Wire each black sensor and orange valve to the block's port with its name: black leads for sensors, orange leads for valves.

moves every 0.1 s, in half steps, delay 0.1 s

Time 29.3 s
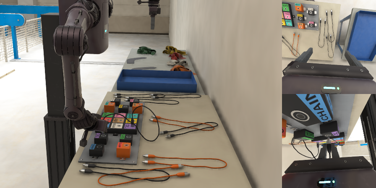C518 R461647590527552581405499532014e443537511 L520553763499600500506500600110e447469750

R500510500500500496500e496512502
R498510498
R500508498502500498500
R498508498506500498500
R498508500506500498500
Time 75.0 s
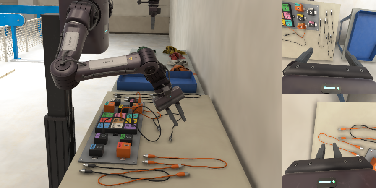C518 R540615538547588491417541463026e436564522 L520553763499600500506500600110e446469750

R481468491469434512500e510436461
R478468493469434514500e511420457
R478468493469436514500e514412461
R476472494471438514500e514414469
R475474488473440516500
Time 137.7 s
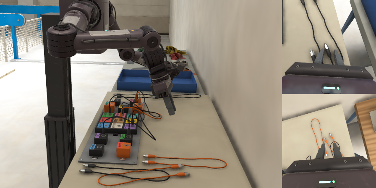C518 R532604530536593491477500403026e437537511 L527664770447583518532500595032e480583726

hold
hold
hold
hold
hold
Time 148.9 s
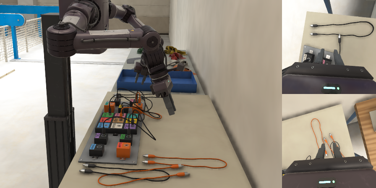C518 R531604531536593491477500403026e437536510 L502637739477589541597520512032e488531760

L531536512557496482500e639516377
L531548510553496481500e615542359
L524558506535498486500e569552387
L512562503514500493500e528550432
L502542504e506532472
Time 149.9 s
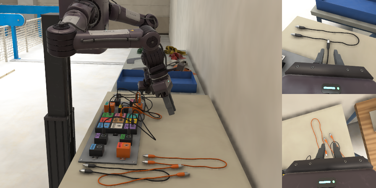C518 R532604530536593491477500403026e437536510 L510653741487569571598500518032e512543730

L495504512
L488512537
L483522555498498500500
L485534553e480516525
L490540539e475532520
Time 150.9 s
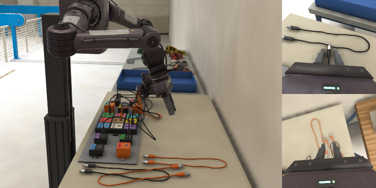C518 R532604530536593491477500403026e437536510 L507664753486570570598500519032e505550736

L498500502500500500468
hold
hold
hold
hold
hold
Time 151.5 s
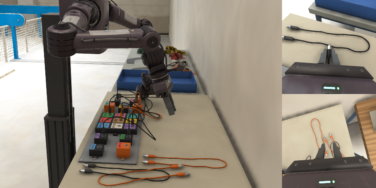C518 R532604530536593491477500403026e437536510 L507664753486570570598500519014e505550736

hold
hold
L498468500
L496436496
L495410484
L492398466498500500500e520428505
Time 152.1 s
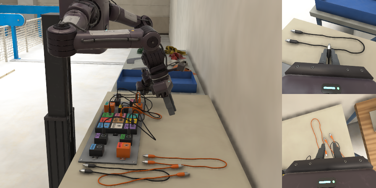C518 R532604530536593491477500403026e437536510 L506652751487570570598500519014e504543742

L487396445494500502500e539406482
L481402427488500507500e536406472
L477414413479502509500e517416485
L474426401469502512500e505414492
L469438392461502514500e492432504
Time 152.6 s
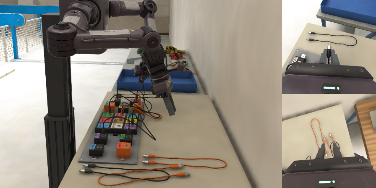C518 R532604530536593492477500403026e437536510 L501626727483582555598510515014e510518739

L469450384455504515500e481454519
L468462376449508513500
L468470372445508511500
L468478368443510512500
L468484364438510508500
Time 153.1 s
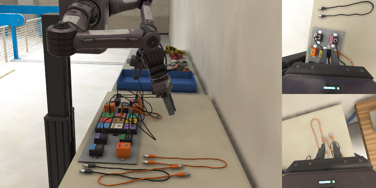C518 R532604530536593491477500403026e437536510 L494617696476595518597524501014e504512746

L468492364438510506500
L467500364438510504500
L469508364438510500500
L470514366438510496500e498550504
L470522368439508494500e505558492
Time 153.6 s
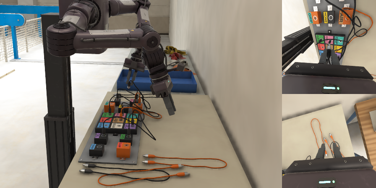C518 R532604530536593491477500403026e437536510 L485618659474591467595520478014e501522749

L470532372443506493500e513572479
L472544379449504493500e516584467
Re500506500 L475556389457504493500e517592455
L478568407469502492500e516590443
L481578427482500495500e512582439
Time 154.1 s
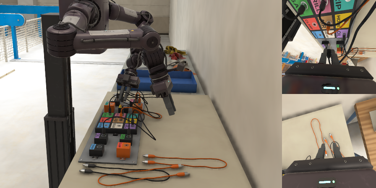C518 R532604530536593492477500403026e437537511 L479631628476571434595503468014e506544739

L487572455e505564450
L493560480e500542466
L496542494
L496524500
L498514502
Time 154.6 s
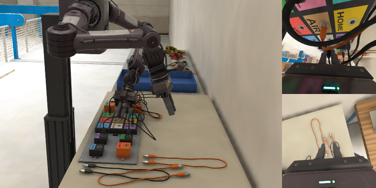C518 R532604530536593491477500403026e437536511 L477646622476569432595501468014e506555730

L500512502
hold
hold
hold
hold
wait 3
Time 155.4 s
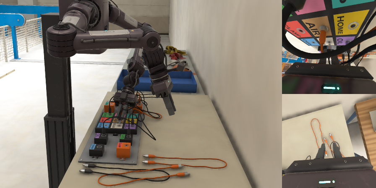C518 R532604530536593492477500403026e437536511 L477647622476569432595501468014e506556730

L498500504
hold
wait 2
L496502498498500498500
L494506496
L494506500
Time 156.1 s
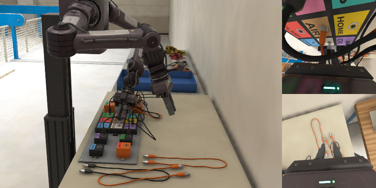C518 R532604530536593492477500403026e437536511 L477648621477569431595500468014e506557730

L498506502500500498500
L498508502498500498500
L498510502496500500500
L498510502494500502500
L498514504
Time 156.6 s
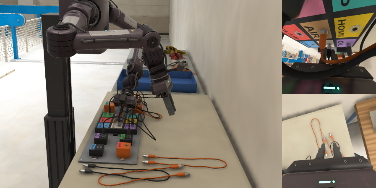C518 R532604530536593491477500403026e437536511 L477650621477566429595500468014e505558730

L498518502498500500500
L496520500
L496524498
L496524498
L496520500
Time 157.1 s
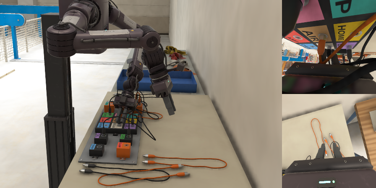C518 R532604530536593491477500403026e437536511 L477652621476565428595499468014e504559729

Le492514498
L496510502508498498500e490512505
L498500504512498497500e496504504
L498498504
hold
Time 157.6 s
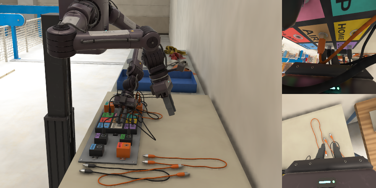C518 R532604530536593492477500403026e437537510 L477652621477569431595500468014e503561730

hold
L498498504500500498515
hold
hold
hold
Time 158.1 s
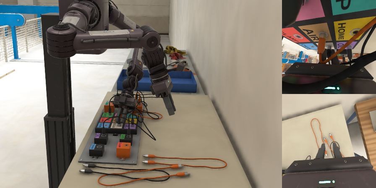C518 R532604530536593491477500403026e437536510 L477652621477569431595500468029e503560730

hold
hold
hold
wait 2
L503476520
L510448539
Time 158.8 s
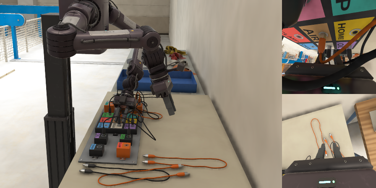C518 R532604530536593492477500403026e437537511 L477651622477569431595500468029e503559732

L513424551
L507412556500500500504e486430565
L504414568e471424574
L501422584500500502500e447424581
L500436596502498506500e419434589
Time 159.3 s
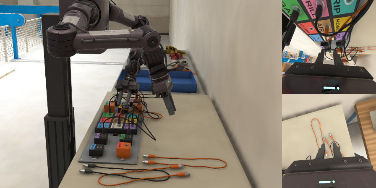C518 R532604530536593492477500403026e437536511 L480630638478569431595500469029e495540752

L499450606505494512500e399446580
L497462614511486521500
L497472616520478533500
L497482618529472542500
L499486616533468548500
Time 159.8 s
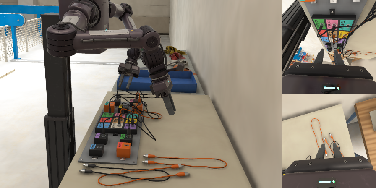C518 R531604530536593491477500403026e437536511 L479618667473572436596521483033e467527769

L499492610535466548500
L497498606539464548500
L496504602541462546500
L496506598543462543500
L498510594545462539500
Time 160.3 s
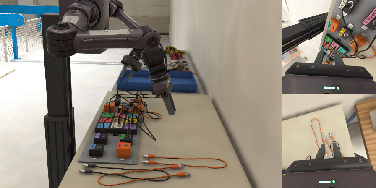C518 R532604530536593491477500403026e437536510 L479617698458577452573560533033e458525771

L498512592547462539500
L498516590548462537500
L498520590550460533500
L498524590550460531500
L495526588550460529500
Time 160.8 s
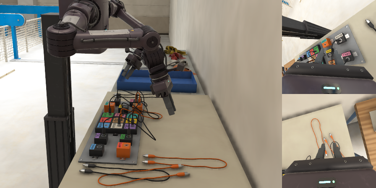C518 R532604530536593491477500403026e437536511 L479622723447579470532552579033e461525770

L495532588554462525500
L496540590554462523500e542506491
L496552592551464521500e551506485
L498564590549468517500
L497578578537478510500
